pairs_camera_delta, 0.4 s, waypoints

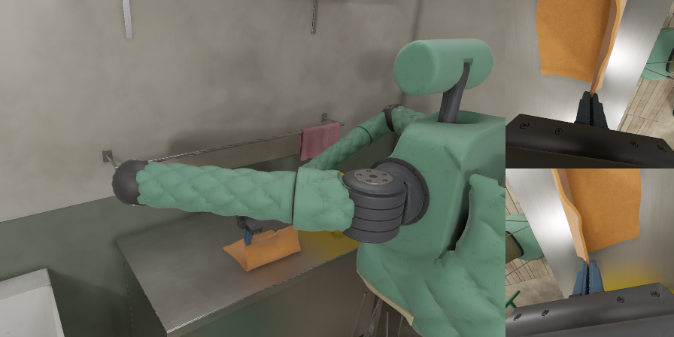R 176 227 1548, -7 88 47, -54 -43 73, 2. L -19 275 1430, -8 89 46, 53 42 -73, 3. Base. Camera 948, 3 -92 -40

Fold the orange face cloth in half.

R: position x=-25 y=-8 z=+36 rotation rx=-9.9 ry=+2.1 rz=-5.5 grip=-2 | L: position x=-24 y=-8 z=+36 rotation rx=-10.0 ry=+2.4 rz=-6.2 grip=-3 | base forward=+0 left=+0 turn_left=+0.0
